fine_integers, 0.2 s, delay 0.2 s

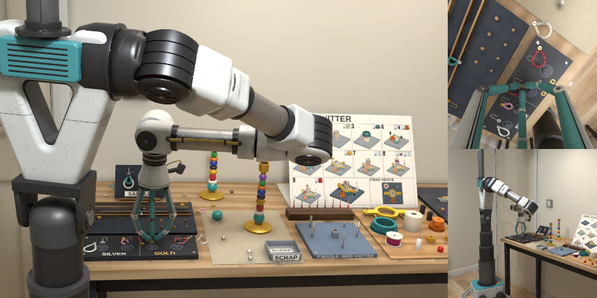R 312 -120 32, 0 0 -100, -95 -30 0, 10, tips 0 -12 199, 10 6 199, -10 6 199. Base. Camera -911 -409 720, 94 9 -33, 12 -99 7
31206,-12027,3153,-25320,18568,37,1022,0,-1155,19934,1010,581,19925,-988,554,19932,0,0,0

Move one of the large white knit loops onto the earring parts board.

32762,-13898,4993,-21704,22922,-27,1509,0,-1355,19934,1210,680,19925,-1187,652,19931,13,10,2
